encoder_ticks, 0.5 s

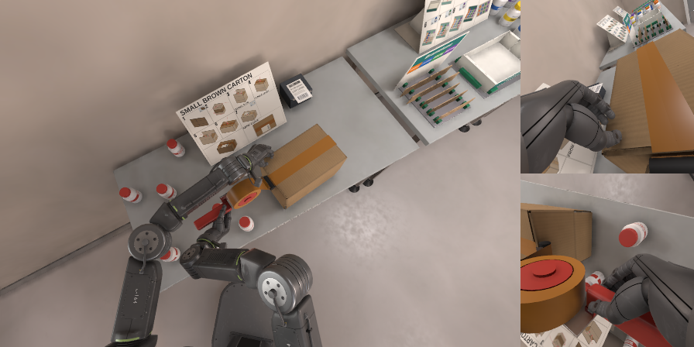R joints 113 -13 -118 97 -118 81 106, 516 106 241, 100 6 -4, -2 -27 -96, 14, tips 19 24 105, 18 53 107, 4 49 105, -10 44 101, -23 49 91. L joints 94 12 -103 53 89 -33 28, 721 -10 224, 13 -24 -96, -91 36 -21, 17, tips 13 -25 104, 17 -55 106, 3 -55 106, -11 -55 102, -23 -57 92. Torso joints 709. Base. Camera 396 -98 1061, 30 12 -95, 16 -98 -8
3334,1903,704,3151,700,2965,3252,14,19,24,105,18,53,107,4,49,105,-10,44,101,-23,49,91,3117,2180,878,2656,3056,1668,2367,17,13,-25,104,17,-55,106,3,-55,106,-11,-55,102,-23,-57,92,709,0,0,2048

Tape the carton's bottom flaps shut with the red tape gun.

3321,1923,703,3155,679,2969,3240,0,10,63,84,16,26,94,4,40,101,-9,38,99,-23,49,91,3105,2174,875,2647,3054,1676,2365,33,14,-9,105,17,-55,106,3,-54,105,-11,-55,102,-23,-57,92,709,0,0,2048
